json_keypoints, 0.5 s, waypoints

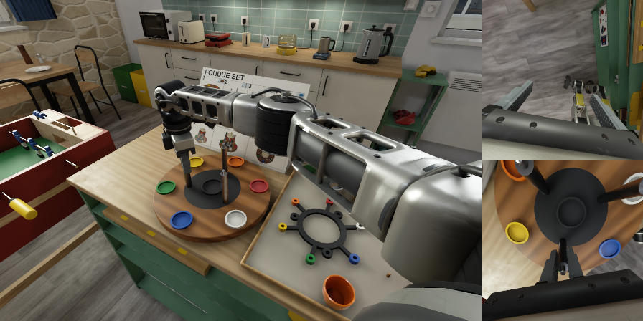R 614 -202 103, 0 0 -100, -99 17 0, 17. L 330 330 287, 0 0 -100, 0 -100 0, 110. Base. Head -34 37. Camera 111 -49 506, 66 -45 -61, -56 -83 0
{"right": {"points": [614.5, -201.7, 223.1, 632.7, -205.3, 103.1, 596.2, -199.0, 103.1]}, "left": {"points": [329.6, 329.6, 406.8, 329.9, 264.5, 286.8, 329.6, 394.5, 286.8]}, "base": [0.0, 0.0, 0.000], "head": [-0.599, 0.651]}

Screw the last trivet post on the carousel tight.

{"right": {"points": [612.7, -200.3, 222.1, 626.5, -219.4, 102.1, 599.6, -180.8, 102.1]}, "left": {"points": [330.0, 329.8, 406.6, 330.2, 264.7, 286.7, 329.9, 394.7, 286.6]}, "base": [0.1, 0.0, 0.000]}
